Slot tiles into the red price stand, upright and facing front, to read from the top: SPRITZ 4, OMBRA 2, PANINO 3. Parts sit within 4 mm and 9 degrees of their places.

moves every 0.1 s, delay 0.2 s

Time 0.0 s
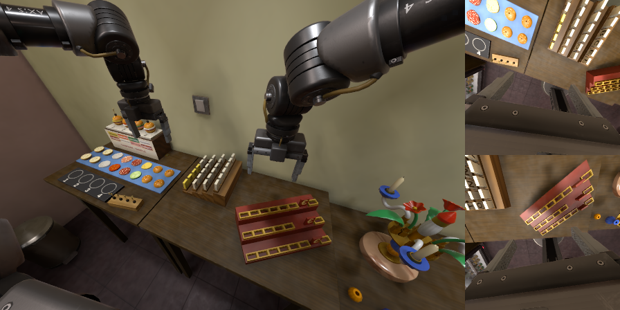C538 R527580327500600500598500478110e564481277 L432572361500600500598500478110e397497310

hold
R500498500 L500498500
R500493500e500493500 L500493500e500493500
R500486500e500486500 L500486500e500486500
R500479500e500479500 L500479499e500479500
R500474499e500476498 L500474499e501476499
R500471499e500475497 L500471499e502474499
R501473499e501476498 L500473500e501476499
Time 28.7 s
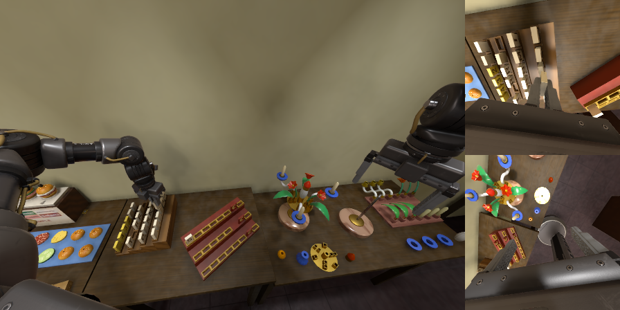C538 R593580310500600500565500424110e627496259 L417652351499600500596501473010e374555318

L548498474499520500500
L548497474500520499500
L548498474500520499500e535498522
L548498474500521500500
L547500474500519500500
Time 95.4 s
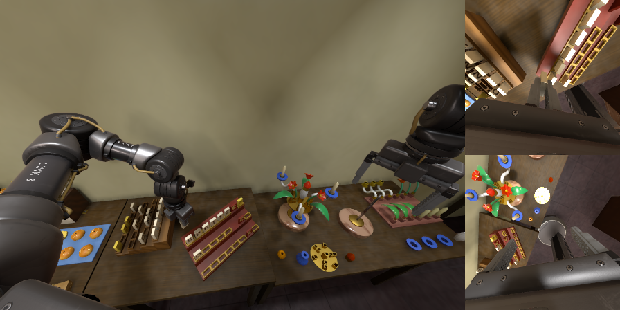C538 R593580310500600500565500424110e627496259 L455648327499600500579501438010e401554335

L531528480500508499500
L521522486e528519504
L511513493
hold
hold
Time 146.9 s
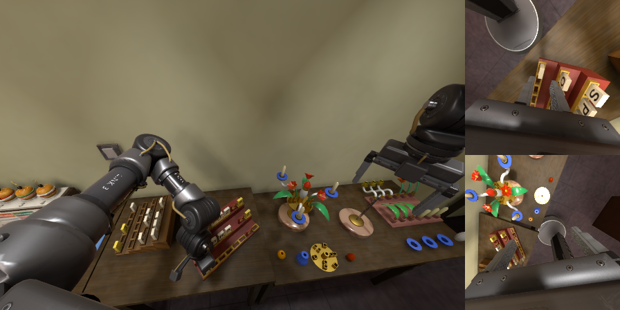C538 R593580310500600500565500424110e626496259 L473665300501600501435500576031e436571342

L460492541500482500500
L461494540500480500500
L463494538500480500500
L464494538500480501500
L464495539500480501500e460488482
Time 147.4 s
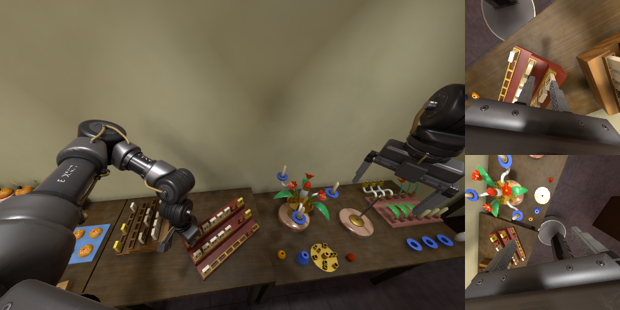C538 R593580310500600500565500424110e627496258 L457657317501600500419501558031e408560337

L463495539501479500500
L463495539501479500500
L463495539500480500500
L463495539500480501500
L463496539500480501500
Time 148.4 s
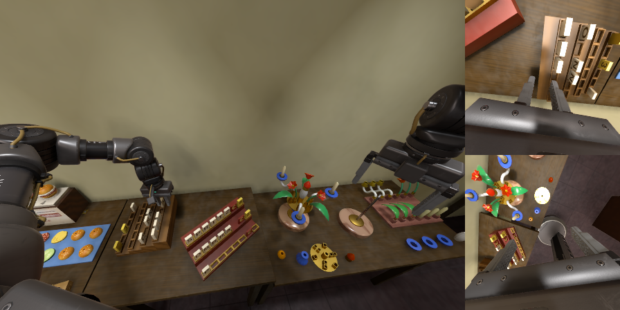C538 R593581310500600500565500424110e626496259 L421653354500600500400500494031e379555322

L488503512500498501500e501501502
hold
hold
hold
hold
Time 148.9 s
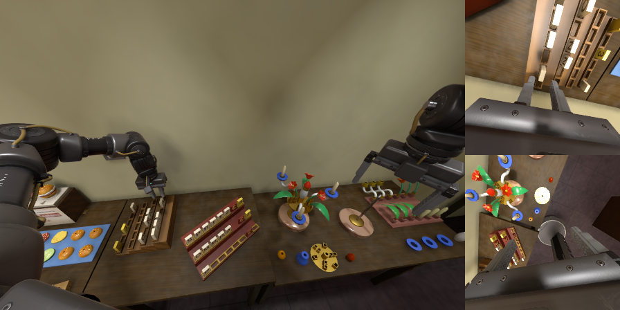C538 R593580310500600500565500424110e627496259 L412654364500600500401500485031e379555322

L500511500
L501522500500500499500
L501530500
L501529500
L500523500
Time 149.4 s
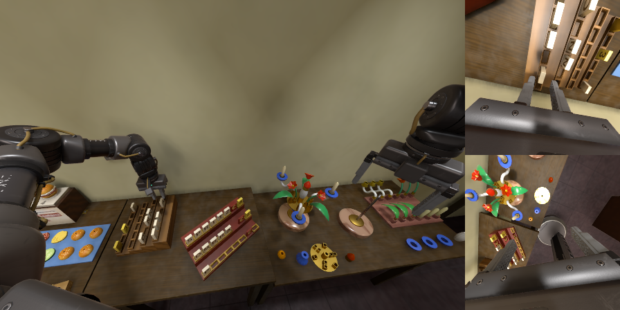C538 R593580310500600500565500424110e627496259 L412658364500600500401500485031e380557323

L500515499
hold
L500502499
hold
hold
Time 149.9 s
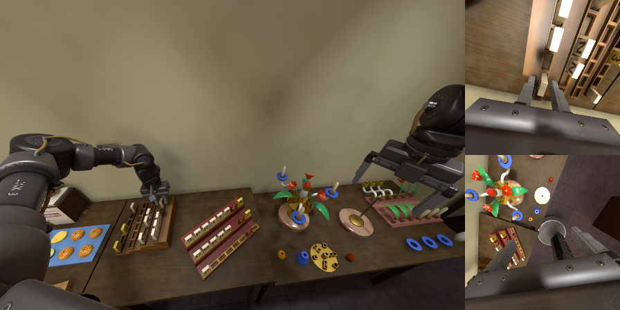C538 R593580310500600500565500424110e627496259 L412668364500600500401500485031e382562324

L500500500501500500469
hold
hold
hold
hold
hold
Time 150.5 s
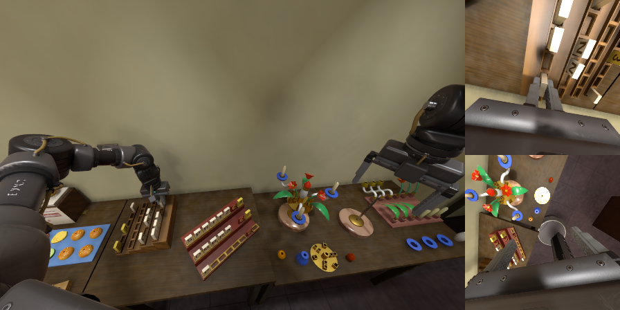C538 R593580310500600500565500424110e627496259 L412668364500600501401500485011e382562324

L500498500
L500491500
L500481500
L501467500
L503457497499501500500
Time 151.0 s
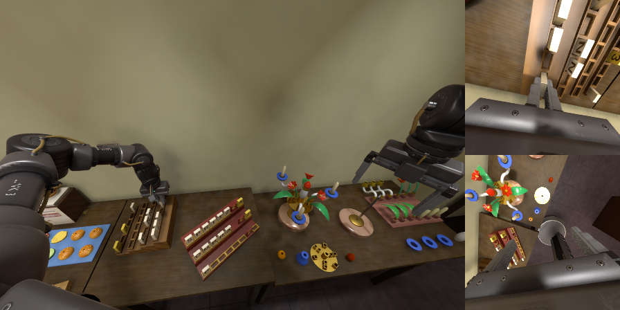C538 R593581310500600500565500424110e627496259 L412666364500600501401500485010e381562324

L513458489499502500500
L524469479499505500500e498482498
L535485470500510500500e505488503
L541495465500516500500
L544501462500520500500
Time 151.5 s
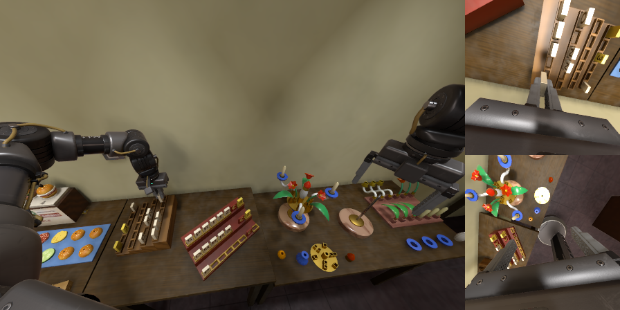C538 R593580310500600500565500424110e627496259 L418649359500600501401500489010e378553322

L543503463499521500500
L543503463499521500500
L542503463499521500500
L542502463500521500500
L543502463500521500500e539501521
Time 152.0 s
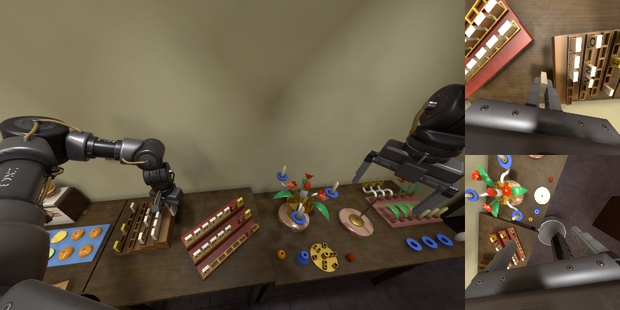C538 R593580310500600500565500424110e627496259 L439650341500600501402500522010e386552327

L543503463500521500500e543503521
Re499499500 L542504464499521500500e549504520
L542505464499521500500e554508519
L542508465500520499500e557510516
L541517464500519499500
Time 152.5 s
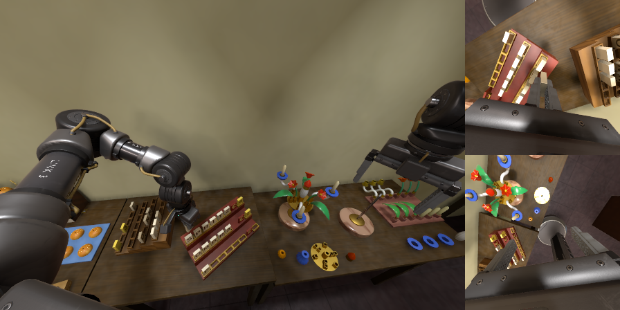C538 R593580310500600500565500424110e626496258 L459650324500600500416500554010e405553337

L539523466500517500500
L534531470500513500500
L528536476500508500500
L518530484
L511520490
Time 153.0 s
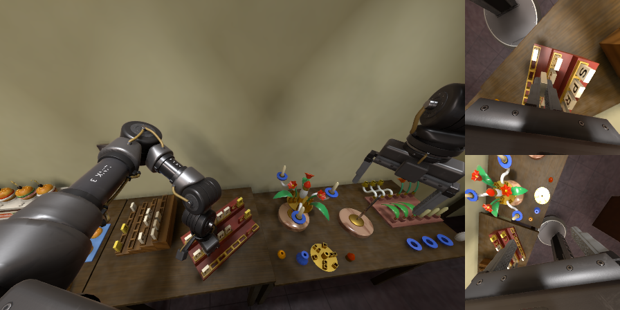C538 R593580310500600500565500424110e626496259 L477661308500600500434500575010e433564342

L504510495
hold
L500500500500501500500
hold
hold
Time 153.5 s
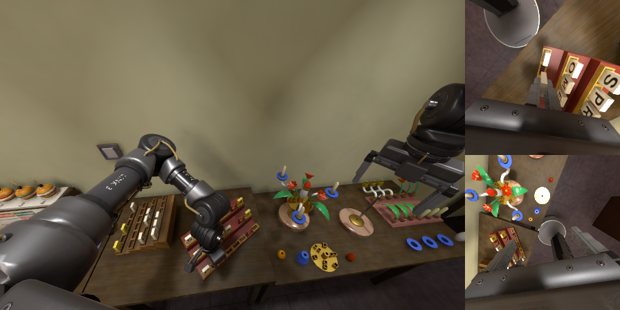C538 R593580310500600500565500424110e626496258 L482669304500600501435500576010e441573341

hold
L499510500
L499520500
L499526499
L500525500
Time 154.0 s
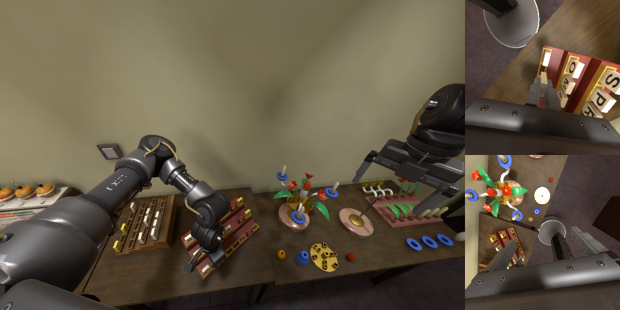C538 R593580310500600500565500424110e626496259 L482671304500600500436500577010e441574341

L500522500500499500500
L500518500
L500512500
L500508500
L500504500
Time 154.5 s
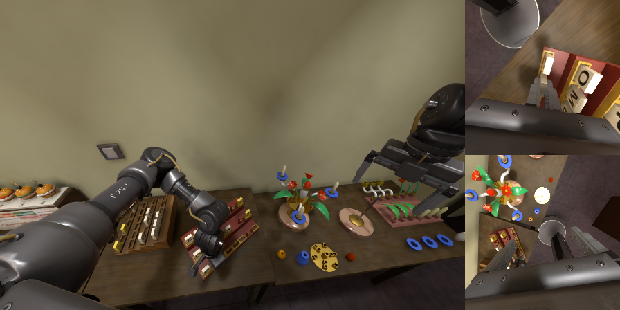C538 R593580310500600500565500424110e626496258 L482681304500600500435500576010e440584339

L500502500
hold
hold
hold
L500500500500500500521
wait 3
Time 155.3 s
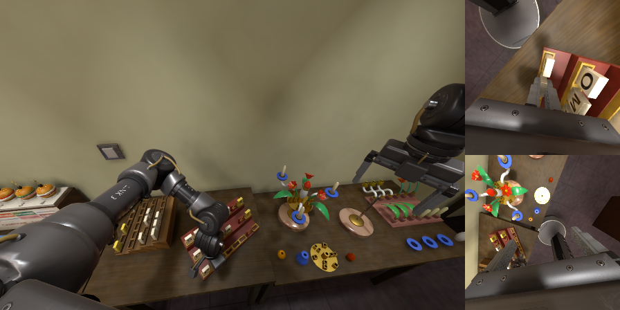C538 R593580310500600500565500424110e626496259 L482683304500600500435500576010e439585338

hold
hold
L500495499
L500487499e503487504
L500474500
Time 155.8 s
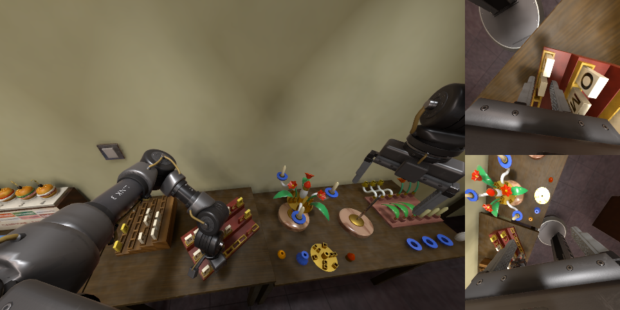C538 R593580310500600500565500424110e626496258 L482683304500600500435500576031e439585338

L500459501
L497451502
L490453504
L478463510500496500500
L462477517499491500500
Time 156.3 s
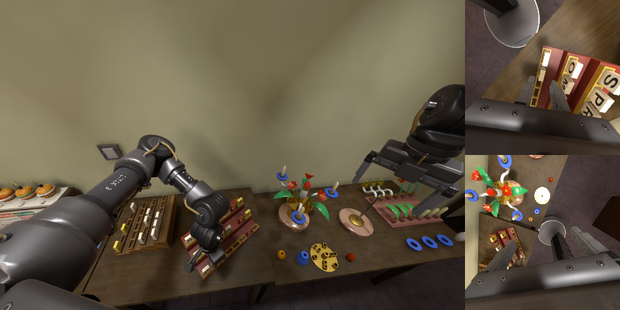C538 R593580310500600500565500424110e626496259 L481667305500600500435500576031e440574341

L452487523499486500500e435481495
L448494524499482500500e431486489
L450497524500480500500e433489485
L452499522500479500500e434494480
L453498522500480500500e437493476
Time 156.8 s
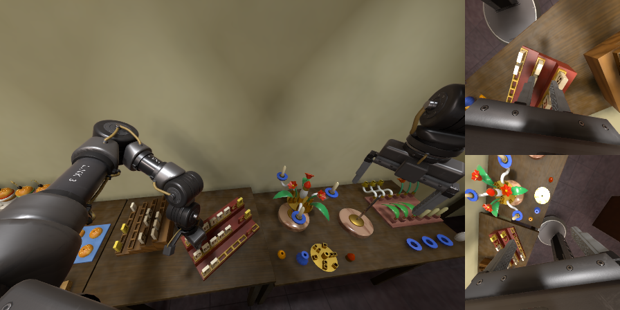C538 R593580310500600500565500424110e627496258 L462658314500600500421501562031e418562340

L453498523500480500500e442492473
L452498523500480500500
L451498523500479501500
L451498523501479501500
L452499523501479500500
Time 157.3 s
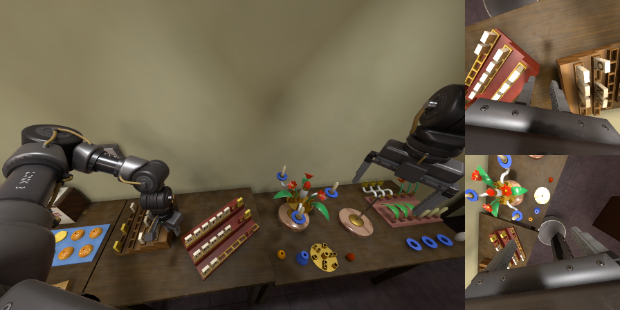C538 R593580310500600500565500424110e626496259 L439657325501600500405501532031e388558329

L452500523500480500500
L452501523500480500500
L452503523500482501500e478497478
L454505522500485501500
L461506519500489500500
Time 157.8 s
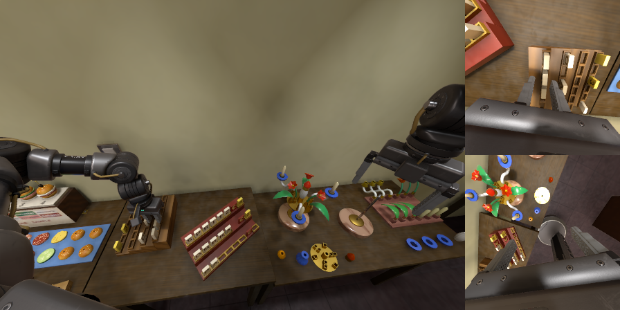C538 R593580310500600500565500424110e626496259 L416657336501600500400501498031e369557313

L473505513
L484503508501498500500
hold
hold
hold
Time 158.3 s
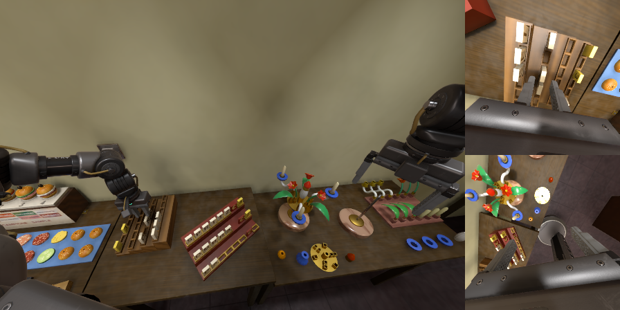C538 R593580310500600500565500424110e627496259 L401659343501600500401501485031e364558307

hold
hold
L500512500
L500523500499500501500
L500530499
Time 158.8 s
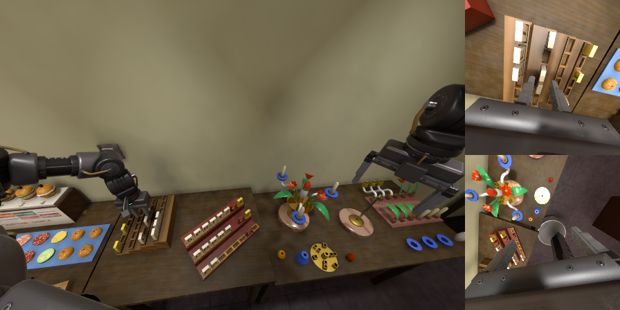C538 R593580310500600500565500424110e626496259 L401659343501600500401501485031e363558307

L500529500
L500524500
L500515500
L500507499
hold
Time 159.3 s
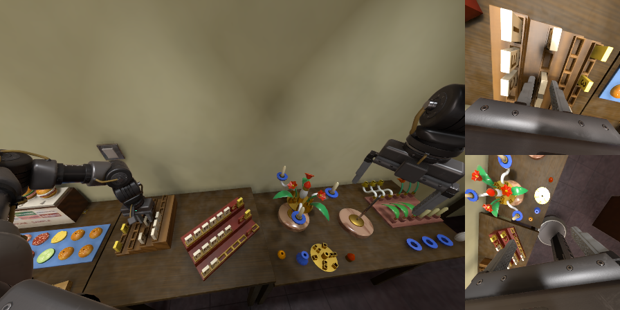C538 R593580310500600500565500424110e626496258 L401672342500600499401499485031e367563310

hold
hold
hold
L500500500500500500469
hold
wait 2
